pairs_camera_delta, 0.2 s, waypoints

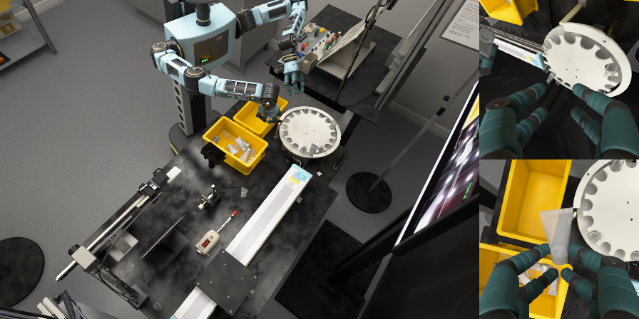R 127 -187 1416, 6 27 96, 93 35 -15, 19, tips 18 -18 131, 19 18 131, -19 10 128, -19 -9 128. L 260 -314 1469, 21 96 16, 56 -25 79, 34, tips 19 25 131, 19 -25 131, -19 -24 131, -19 24 131. Base. Camera 2110, 5 -53 -85

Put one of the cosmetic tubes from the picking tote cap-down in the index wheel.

R: position x=+2 y=-1 z=-1 rotation rx=+0.2 ry=+0.6 rz=+0.8 grip=-15 thumb thumb_x=+0 thumb_y=+6 thumb_z=-2 index index_x=+0 index_y=-9 index_z=-3 middle middle_x=+0 middle_y=+0 middle_z=+0 ring ring_x=+0 ring_y=+0 ring_z=+0 | L: position x=-16 y=+6 z=-10 rotation rx=+4.7 ry=+27.1 rz=+3.5 grip=+1 thumb thumb_x=+0 thumb_y=+0 thumb_z=+0 index index_x=+0 index_y=+0 index_z=+0 middle middle_x=+0 middle_y=+0 middle_z=+0 ring ring_x=+0 ring_y=+0 ring_z=+0 | base forward=+0 left=+0 turn_left=+0.0
